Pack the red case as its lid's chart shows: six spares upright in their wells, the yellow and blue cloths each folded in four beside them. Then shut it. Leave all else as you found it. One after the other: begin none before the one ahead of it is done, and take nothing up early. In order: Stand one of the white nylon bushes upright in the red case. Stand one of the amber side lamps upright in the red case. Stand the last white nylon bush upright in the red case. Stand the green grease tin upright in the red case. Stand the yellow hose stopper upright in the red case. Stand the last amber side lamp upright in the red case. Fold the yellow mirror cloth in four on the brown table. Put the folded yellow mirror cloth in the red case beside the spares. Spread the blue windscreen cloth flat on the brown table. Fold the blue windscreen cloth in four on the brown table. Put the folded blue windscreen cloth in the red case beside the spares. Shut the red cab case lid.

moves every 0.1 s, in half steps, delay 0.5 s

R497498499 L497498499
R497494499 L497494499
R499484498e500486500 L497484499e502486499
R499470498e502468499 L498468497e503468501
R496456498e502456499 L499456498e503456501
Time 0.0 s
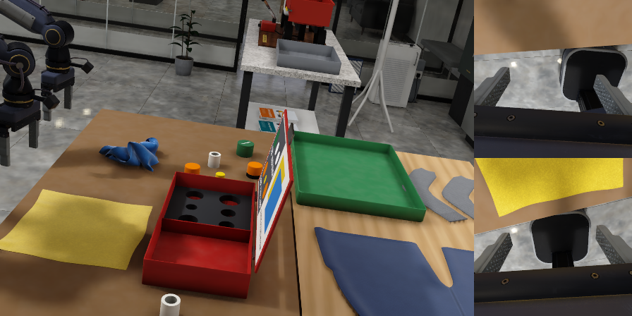C523 R388653557500600500479500402110e320568528 L387655639500600500479500402110e316565648

R496448498e499456498 L497448499e500456500
R499444498e497456499 L498444497e497458499
R499450498e500458500 L499448498e497458499
R497458499e501460502 L497458499e500460500
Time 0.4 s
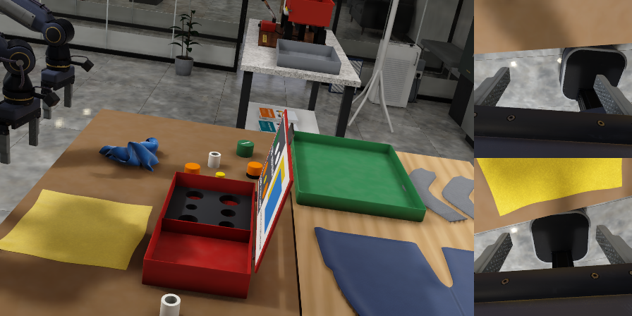C523 R388651557500600500479500402110e320567528 L387653639500600500479500402110e316564648

R497460499e501460502 L497460499e502458499
R497462499e501460502 L497460499e503460501
R496460498e502460499 L498458497e503460501
R498458497e502460499 L497458499e500458500
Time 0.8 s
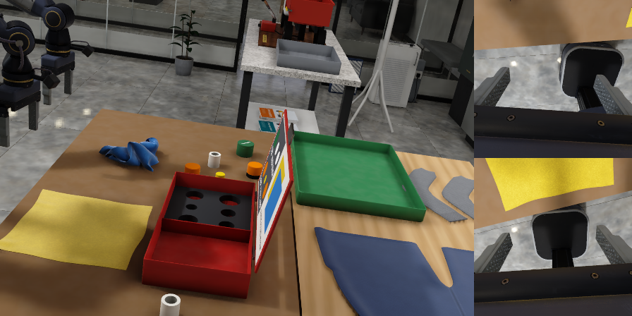C523 R388640557500600500479500402110e319558528 L387642639500600500479500402110e315555648

R499458498e500460500 L498458497e502458499
R497462499e501460502 L497462499e503458501
R497474499e504462502 L497472499e507462500
R497488499
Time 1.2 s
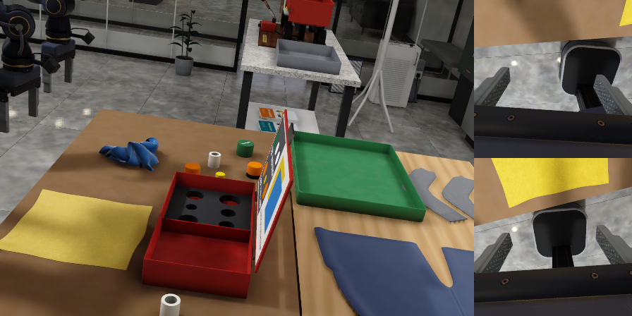C523 R388631557500600500479500402110e319549528 L387633639500600500479500402110e315546648

hold
hold
hold
hold
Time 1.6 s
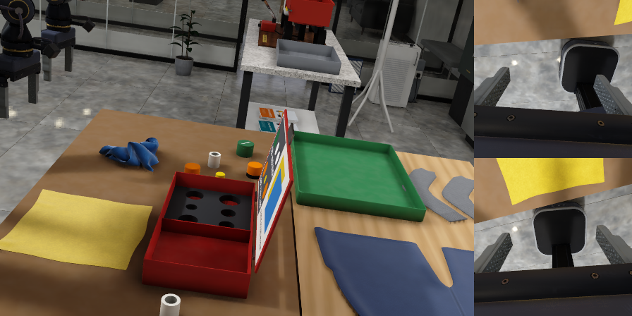C523 R388623557500600500479500402110e319540528 L387625639500600500479500402110e315537648

R498498497
B503503501
B510509502
B517516504
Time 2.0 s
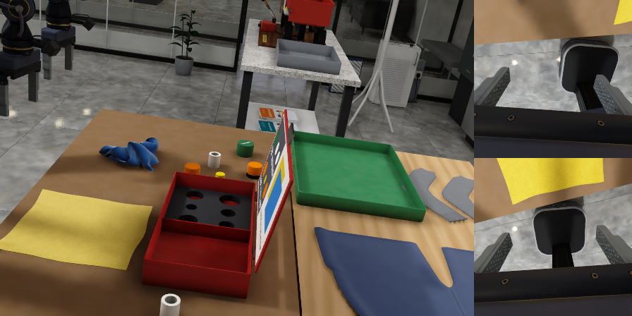C523 R388623557500600500479500402110e320538528 L387625639500600500479500402110e316534648

B524522506
B529527508
B535533509
R498498501 B540538510
B544541511
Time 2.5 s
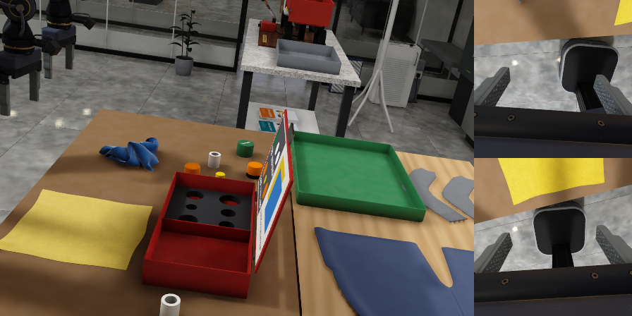C523 R389622558500600500479500402110e322538530 L388624640500600500479500402110e318535650

B548545513
B550547513
B550547513
B551548513
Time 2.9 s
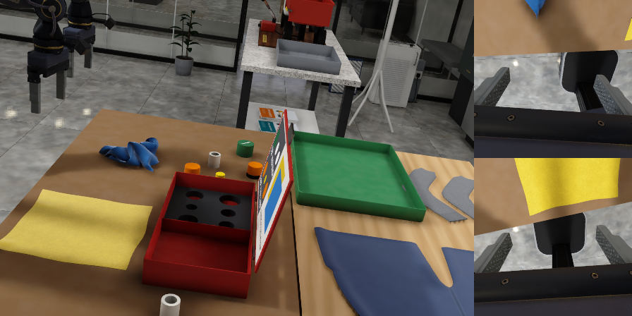C523 R404623569500600500481500402110e337538539 L401624651500600500481500402110e330535659

B551548513
B549547513
B547544512
B544541511
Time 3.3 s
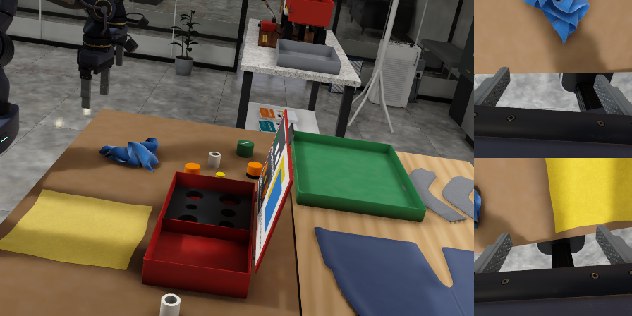C523 R428623588500600500485500401110e362538555 L423625670500600500485500401110e351535675

B538536510
B534532509
B528526507
B522520506
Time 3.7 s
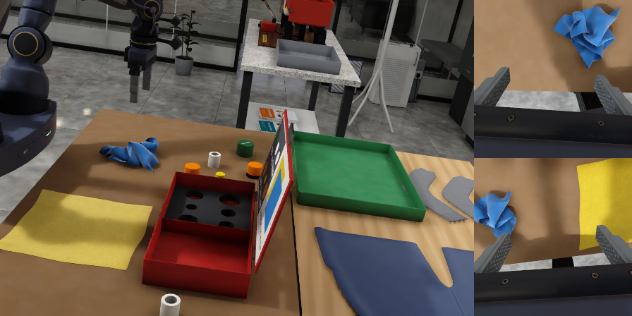C523 R453623610500600500489500401110e387538574 L444625691500600500488500401110e372534693

B516514504
B508508502
hold
hold
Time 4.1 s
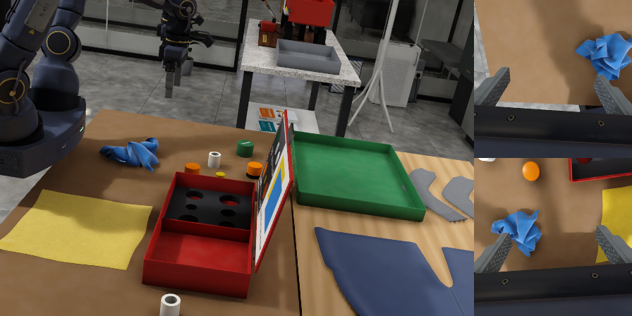C523 R472623627500600500492500400110e407538589 L460625708500600500492500400110e388534708

hold
L502500499
hold
hold
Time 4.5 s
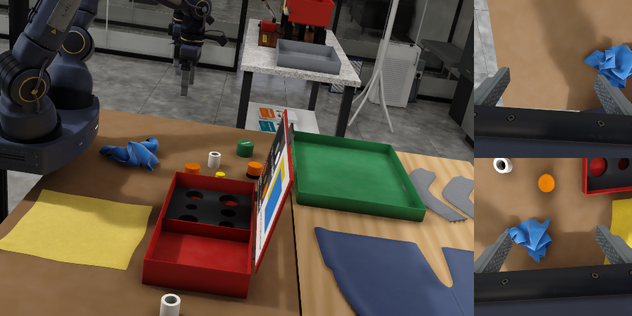C523 R479623634500600500493500400110e415538596 L467625715500600500493500400110e394534714

hold
R509522511500500500460
R525548524500500500460
R535566535500500500460
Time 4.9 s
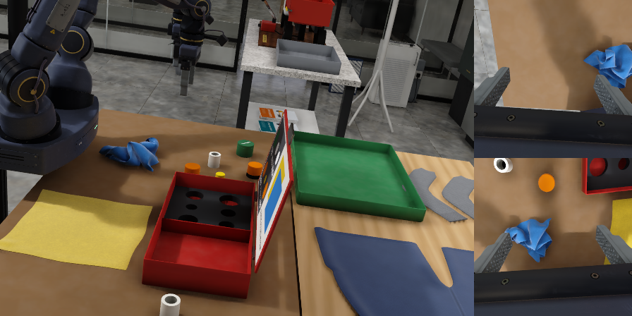C523 R479623634500600500493500400110e415538596 L466625715500600500493500400110e395534714

R538574540
R539578541502500499468
R542578539
R542578539
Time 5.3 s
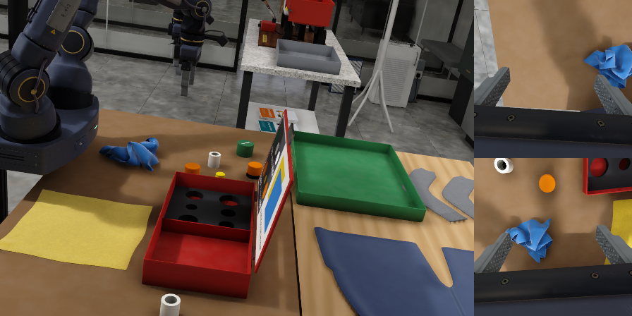C523 R480624635500600500493500400110e417539597 L466625715500600500493500400110e395534714

R542578542
R540578543
R540578543
R541578540
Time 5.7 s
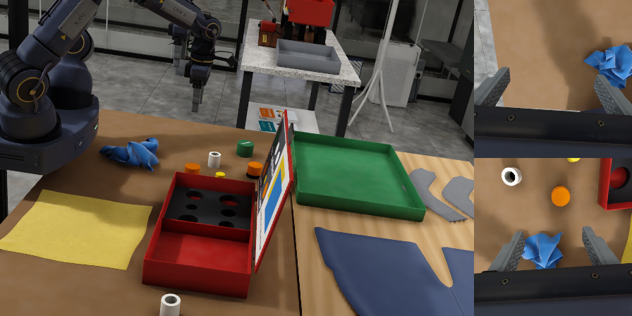C523 R488640644499600500493500400070e428548607 L467625715500600500493500400110e395534714

R538572537501500497500
R532562531
R524544522
R513524513
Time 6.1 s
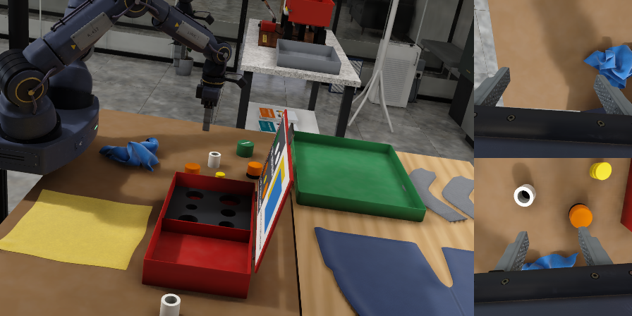C523 R498657653499600500493500400064e439562616 L467625715500600500493500400110e394534714

hold
hold
hold
hold
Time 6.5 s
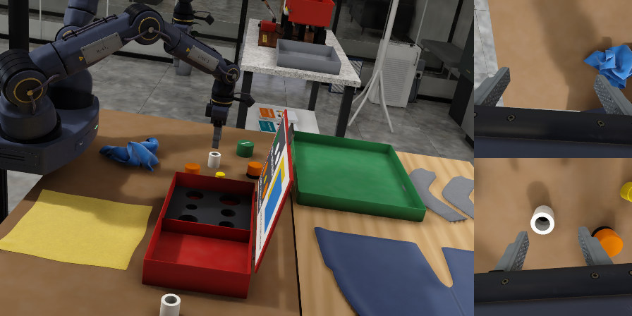C523 R506673661500600500493500400064e446580623 L467625715500600500493500400110e394534714

hold
R498496497
hold
hold
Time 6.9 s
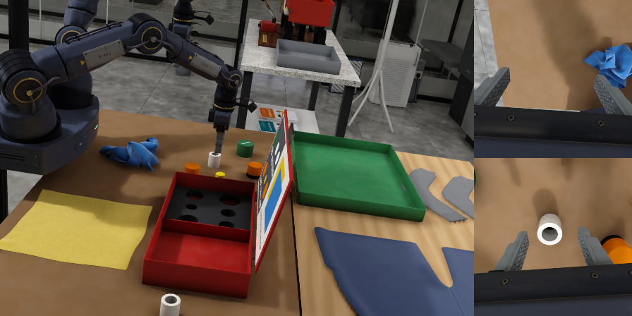C523 R508676663500600500493500400064e447585625 L466625715500600500493500400110e394534714

hold
R486506504
R478516510500502500500
R482532509
R492544503
R499542498
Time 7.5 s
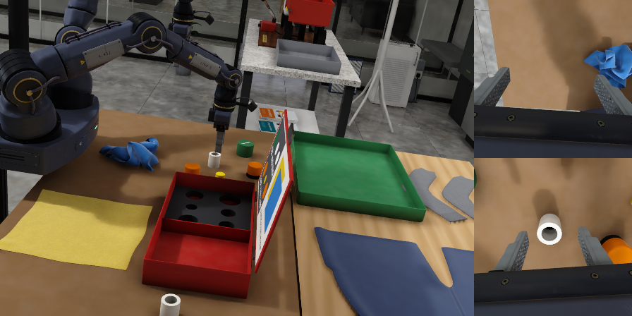C523 R508676663500600500493500400064e447584625 L466625715500600500493500400110e394534714

R499532498
R499516498
hold
hold
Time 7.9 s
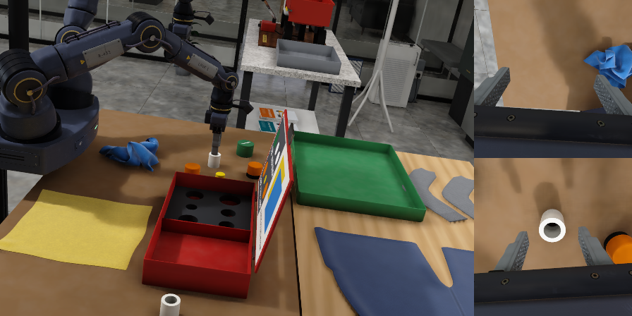C523 R505680665500600500492500400064e447585626 L466625715500600500493500400110e394534714

hold
R497498499500500500460
R497498499500500500460
R496498498500500500460
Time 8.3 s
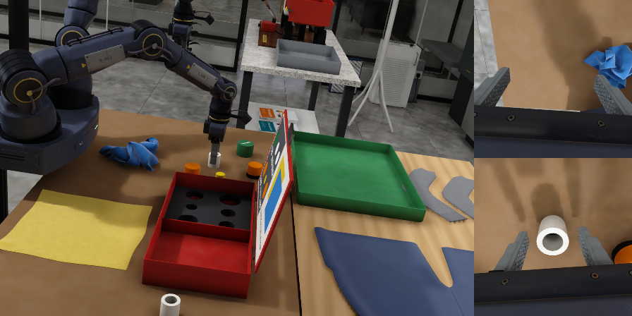C523 R505687665500600500492500400064e448590627 L467625715500600500493500400110e394534714

R498498497
R499498498500500500460
R499498498500500500460
R498500497500500500490
R498500497502500499490
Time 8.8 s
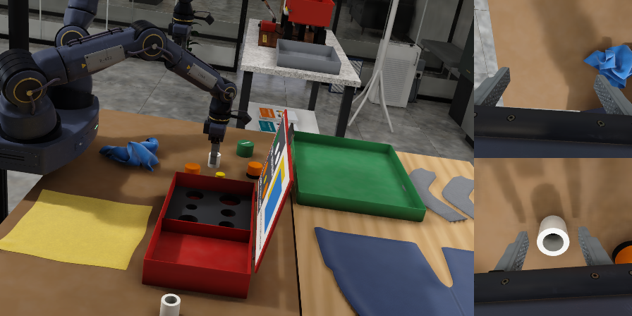C523 R505687665500600500492500400064e448590627 L466625715500600500493500400110e394534714

R498500497500500500490
hold
R497500499
hold
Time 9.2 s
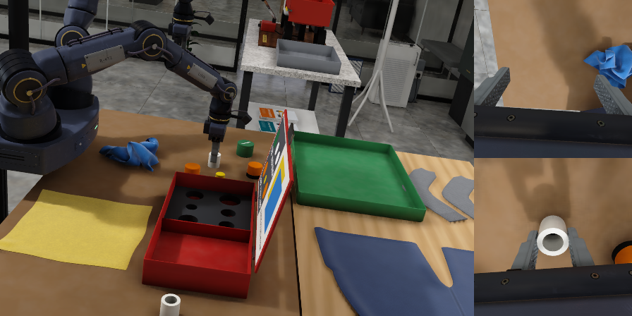C523 R505687665500600500492500400036e448590627 L467625715500600500493500400110e394534714

hold
hold
hold
R497470499 L518514481498508497464
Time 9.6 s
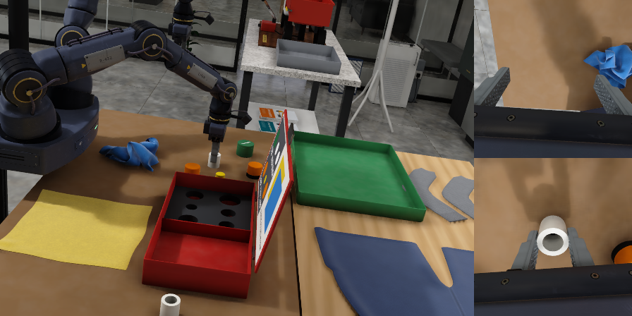C523 R505687665500600500492500400036e448590627 L466625715500600500493500400110e394534714

R499440498 L543530463497516495500
R501424497 L559540447497520492500
R498426489 L569546441496522491500
R500434467 L571548437495526489500
R506450439 L569548438495526489500
R511470411500498500500 L571548437495524489500
R512486394 L573548436493524490500
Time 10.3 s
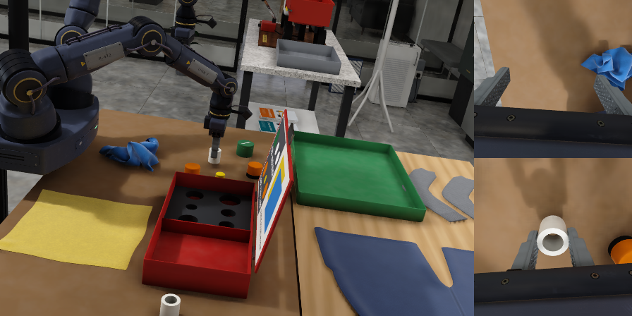C523 R505681665500600500492500400036e447586626 L471628712501600498487499401110e399535715

R514494386 L573550436493526490500
R514494386 L573550436495526489500
R513496389500500500500 L572548439495526489500
R513498389 L571548437494526487500
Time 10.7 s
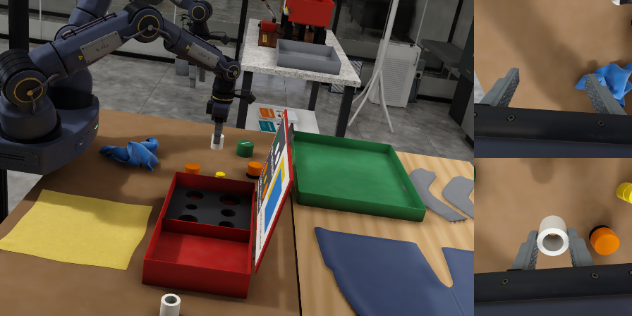C523 R506668658500600500492500400036e445575621 L486639699507600495469497405079e416539714

R513498389500498500500 L570548440495524489500
R512498390 L570548440495524489500
R513500389 L569550438495524489500
R512504387 L571550437493526490500
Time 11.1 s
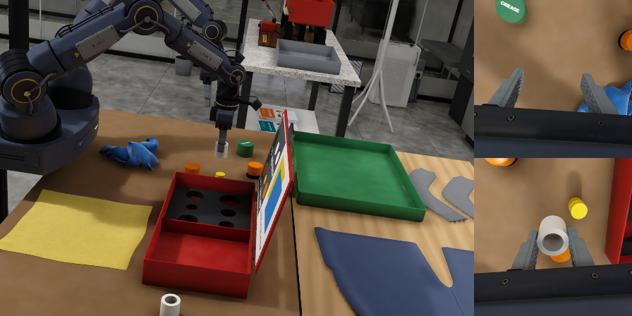C523 R509666635500600500493500400036e447568607 L502650686512599489452496412074e432548711

R513504389 L570546440493526490500
R513504391 L568546444495524489500
R510502410 L555538452496518491500
R507500433500498500500 L541528464497514492500
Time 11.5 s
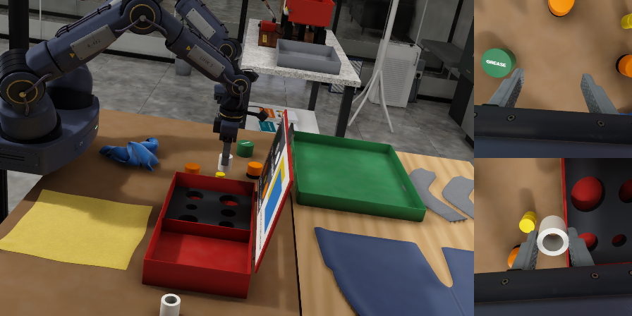C523 R513666611500600500494500400036e448565594 L518660673516597482436497423074e447559707

R503500465 L521512481
R500500488 L506502494
L498498501499500498500
hold
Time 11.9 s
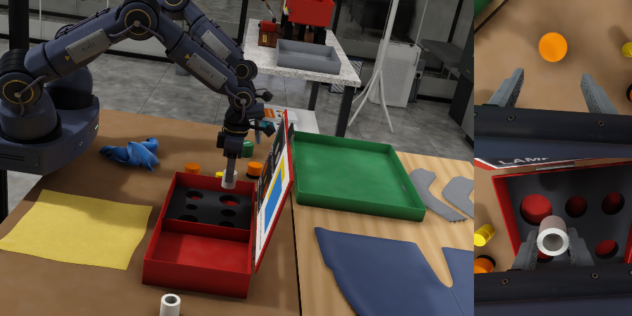C523 R516667588500600500494500400036e449566581 L533671660518595475423498436074e460576702

L498498501
hold
hold
R497498502 L497496499
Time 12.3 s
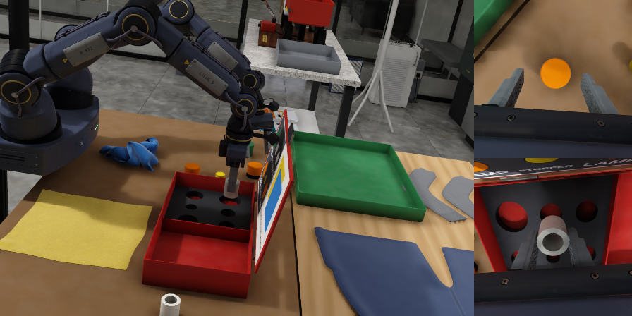C523 R517668578500600501495501400036e450568576 L539675655520594473419500441074e464583699

L496496501
hold
hold
hold
R498516504 L498524494
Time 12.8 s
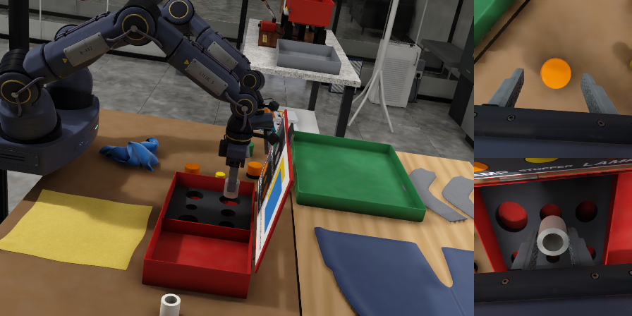C523 R517668578500600500495500400036e450568576 L539675655520594472419500442074e464583699

R500534507 L498548489500502500500
R501544504 L498556489
R498542501 L499542496
R497538499 L497522499
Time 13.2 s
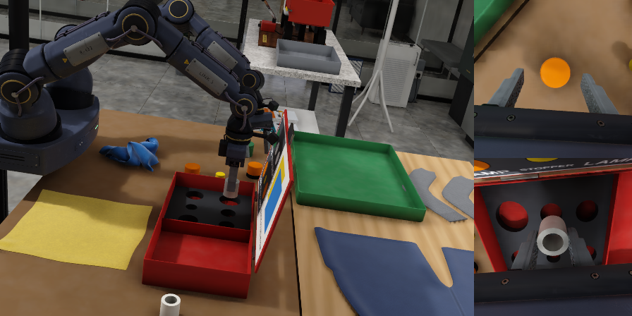C523 R517668578500600500495500400036e450568576 L538675655520594472419500442074e463582700

R497532499
R498518501
hold
hold
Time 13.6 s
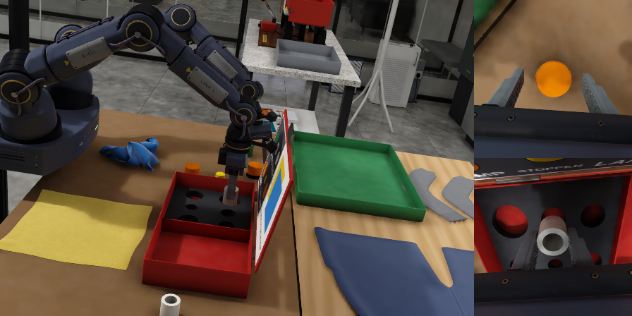C523 R517675579500600500495500400036e452571577 L539685653519594472418500442074e466588698

hold
L497498499500500500460
R499500498 L499498498500500500460
R499504498 L497498499500500500460
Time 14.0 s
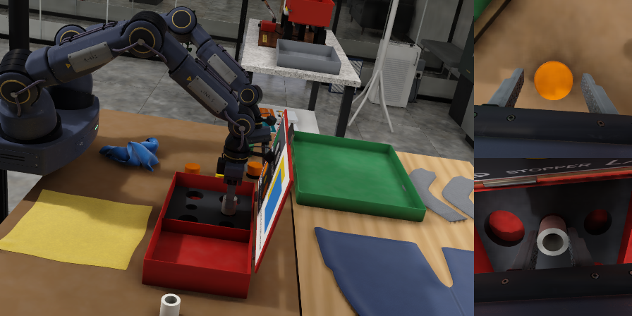C523 R517681579500600500495500400036e454575577 L538686653520594472418500442074e466589698

R499508498
R499508498 L498498501500500500460
R497508499 L498498501500500500460
R497510499 L497498499500500500490
R497510499 L497498499500500500490
R497510499 L499498498500500500490
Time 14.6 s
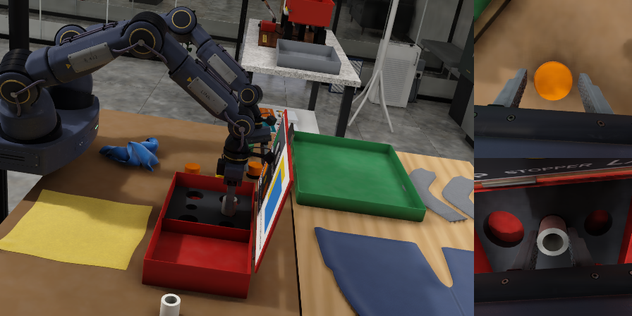C523 R517682579500600500495500400036e454575577 L538686653520594472418500442059e466589698

R497510499
R497508499
R498504501
R498500501
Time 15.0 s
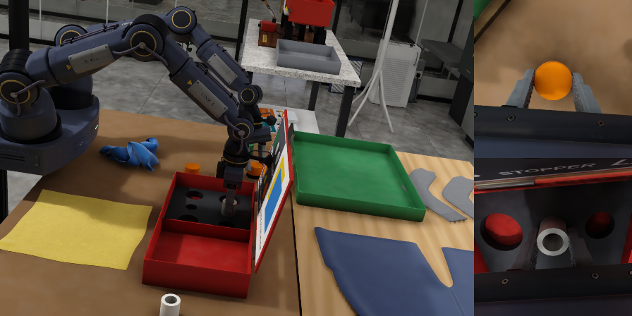C523 R517684579500600500495500400036e455577577 L538686653519594472418500442047e466589698

hold
L498498501
R497498499500502500510 L498494501
R497498499500502500509 L498470501
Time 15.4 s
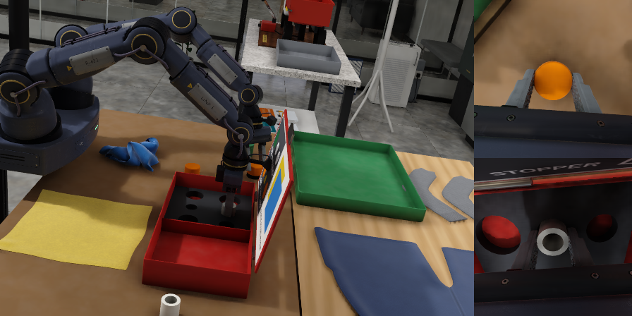C523 R517686579500600500495500400036e455578577 L539686653519594472418500442047e466590698

L497442499
L496426498
L493424493
L483438473
R500494500 L469452449500502500500
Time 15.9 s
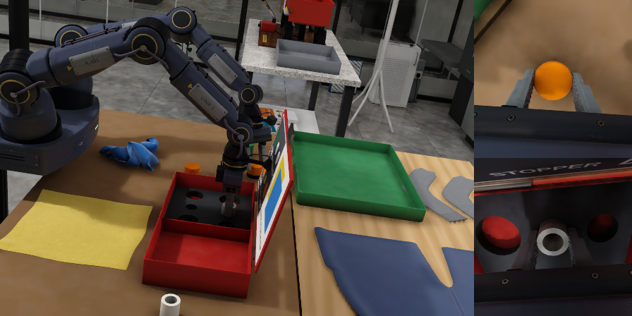C523 R517686579500600500494500400036e456578577 L539686653519594472418500442047e466589698

R500470500 L455470424500504500500
R496442498 L447486408500506500500
R492428488499500498500 L444494403500506500500
R490432471498504497500 L443494406
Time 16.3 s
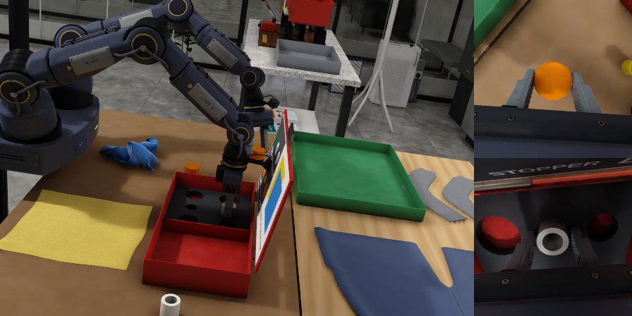C523 R517686579500600500494500400045e456578577 L538671652520594472418500442047e463581698

R482450440497512495500 L442496404500504500500
R473472410497518492500 L445496405500506500500
R468482392496522491500 L443498401500506500500
R469486391496522491500 L442498404500506500500
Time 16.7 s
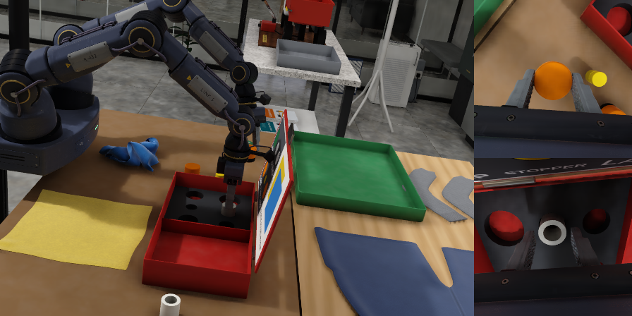C523 R517678579500600500494500400045e454575577 L528666635519594471417500445047e460573691

R469488391493522490500 L443500406499504498500
R468490389493522490500 L444500403499504498500e487504437
R468492392496522491500 L443500406500506500500
R467496390496522491500 L445500405500506500500
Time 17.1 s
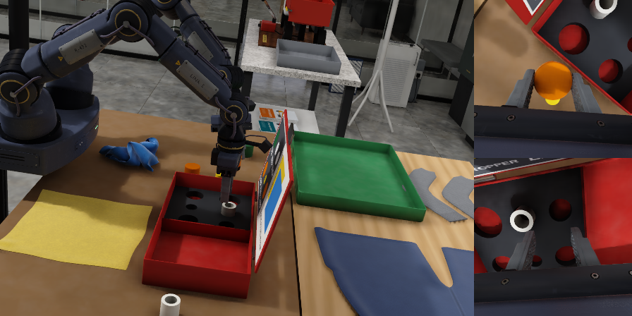C523 R513669564505600498484499401045e447565571 L517665614518594471415500448047e458569679

R468502392495522489500 L443502406500504500500
R468506389495522489500 L444502407499504498500
R468508392493522490500 L454500422499504498500
R469510394493522490500 L466500444
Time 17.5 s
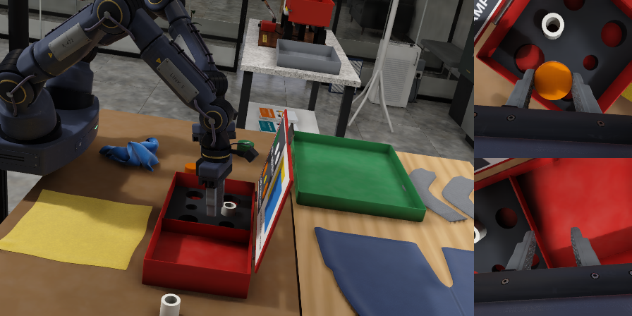C523 R507667540511599493468497405045e441560562 L505666593517594470413500451047e455568665

R470514395495520489500 L480500473498502501500
R468518392496520491500 L493498493
R469518394496522491500
R469518398493522490500
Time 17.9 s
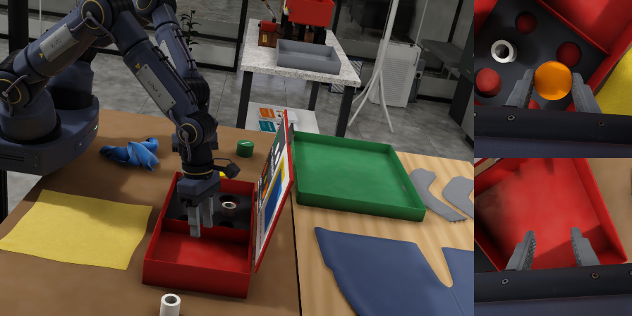C523 R500668516517598488453497412045e436560552 L493666573516594470411501454047e450570650

R472514413495518492500
R479510435496514493500
R488504467
R495500492
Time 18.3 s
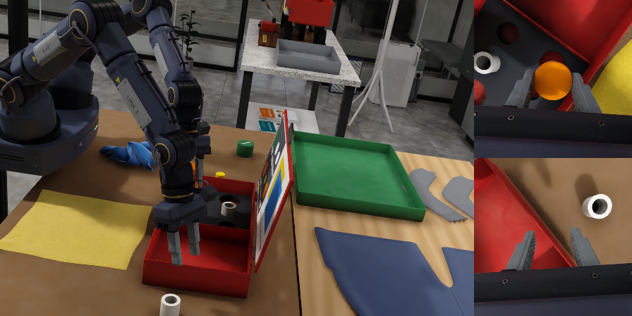C523 R494672493522596482439499421045e433564542 L490667567516594469411500455047e448572645

hold
hold
hold
hold
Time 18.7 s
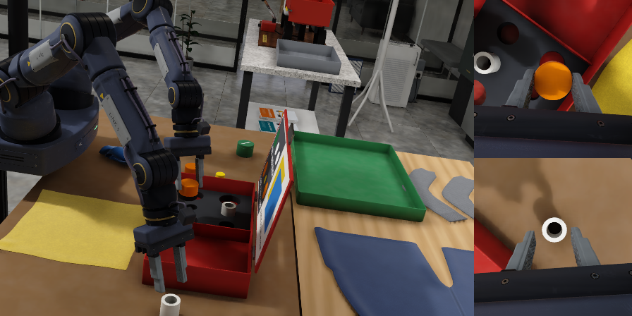C523 R489675475524594476430500429045e431570534 L490667567516594469411500455047e448572645

R499496503
L498498504
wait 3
R499506503500500500519 L504510488
R502516503 L511526476
R504522502 L507538481
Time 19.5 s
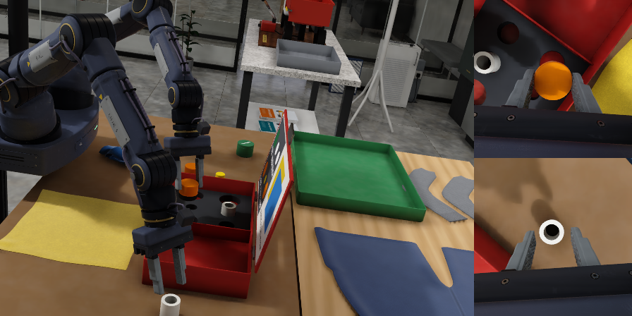C523 R489675475524594476430500429045e431571533 L490667568516594469411500455047e448572645

R501522502 L503542493
R499522503 L500542500
R499522503 L498538504
R499526503 L498522504
R498524501
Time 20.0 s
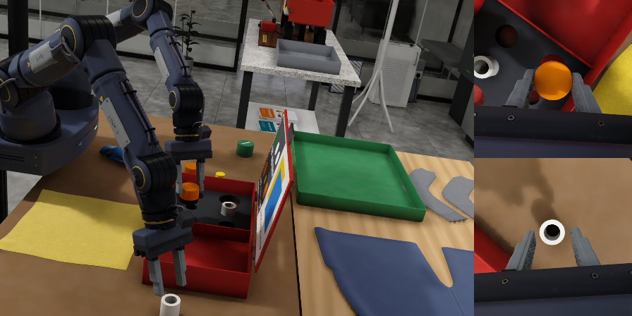C523 R489677475524594476430500429045e432572533 L491670565515594470411500455047e449576643

R498516501
hold
hold
hold
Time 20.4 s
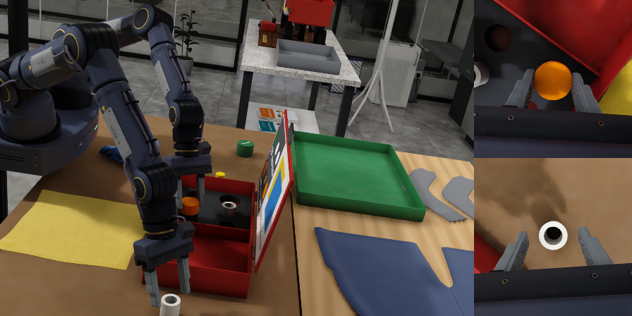C523 R490683475524594476430500429064e433576532 L492679564516594469411500455047e450582640

R497496502500500500460 L498498501
R497496502500500500460 L497502499
R499498503500500500460 L497504499
R499498503 L498506501
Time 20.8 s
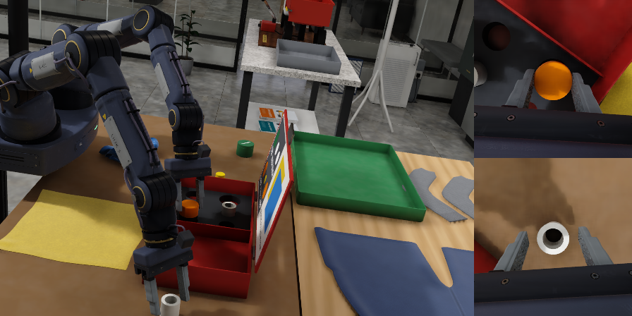C523 R490687475524594476430500429064e434578531 L492680564516594469411500455047e451582640

R499498503500500500460 L498508501
R498496501499500498462 L499510503
L499510503
L498510504
L497508502
